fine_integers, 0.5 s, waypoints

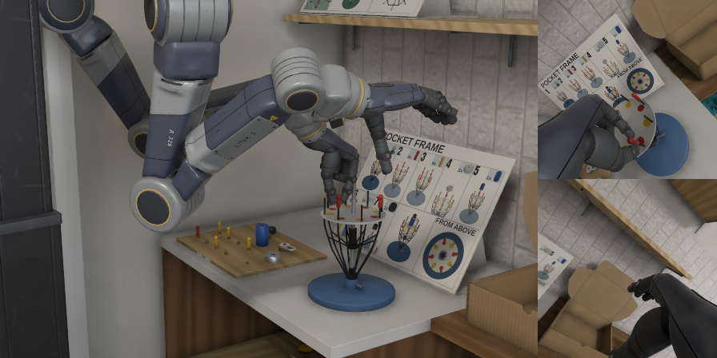R 381 -360 376, 57 -9 -82, 81 -14 57, 96, tips 15 -12 123, 21 106 124, 4 106 125, -13 107 122, -28 104 102. L 478 -100 219, 0 0 -100, -100 5 0, 2, tips 15 -34 125, 17 -57 126, 6 -45 63, -10 -43 56, -22 -42 51. Base. Camera -487 -1110 597, 60 76 -24, 78 -62 0
38067,-35991,37643,20026,16949,5365,9600,1496,-1203,12307,2110,10565,12424,396,10633,12532,-1254,10669,12162,-2814,10436,10223,47769,-10042,21894,21606,-22778,-13,188,1504,-3397,12464,1687,-5717,12582,603,-4455,6303,-1025,-4276,5610,-2188,-4178,5069,0,0,0

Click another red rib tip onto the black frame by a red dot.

38042,-35975,37667,20011,16942,5360,9600,1492,-1200,12307,2112,10562,12425,393,10631,12533,-1256,10666,12164,-2816,10434,10224,47750,-10135,23970,21599,-22784,16,0,1612,-4844,12180,1813,-4504,12275,604,-4333,7237,-1016,-4071,6352,-2117,-3967,5817,-9,-5,2
